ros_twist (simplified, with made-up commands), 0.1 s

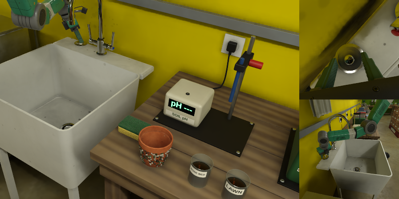R 488 -301 340, -1 -36 -93, -100 1 1, 50. Base. Camera -927 -14 945, 73 -38 -57, -41 -91 8

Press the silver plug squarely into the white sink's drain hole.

twist: {linear: {x: 0.001, y: -0.002, z: -0.006}, angular: {x: 0.00, y: 0.00, z: 0.00}}
gripper: {position: 0.050}
cmd_vel: {linear: {x: 0.000, y: 0.000}, angular: {z: 0.00}}
